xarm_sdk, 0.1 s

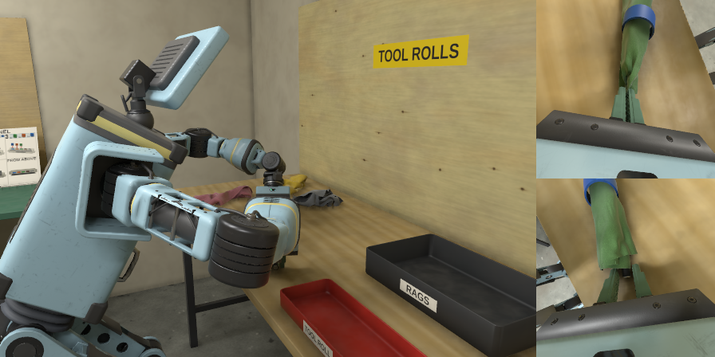R 421 -188 20, 23 53 -81, 92 -39 1, 25. L 527 72 30, -27 -51 -82, -89 46 0, 3. Base. Camera 11 -1136 501, 37 90 -24, 92 -39 -2
right.set_servo_cartesian([421.3, -187.7, 20.2, 179.5, -35.5, 67.3])
right.set_gripper_position(191)
left.set_servo_cartesian([526.6, 71.7, 29.6, 179.9, -35.3, -117.5])
left.set_gripper_position(26)
base.move(0.0, 0.0, 0.0)

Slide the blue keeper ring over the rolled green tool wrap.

right.set_servo_cartesian([421.5, -186.8, 19.2, 179.4, -35.5, 67.3])
left.set_servo_cartesian([526.6, 71.7, 29.7, 179.9, -35.3, -117.5])
left.set_gripper_position(27)
base.move(-0.1, 0.2, 0.0)
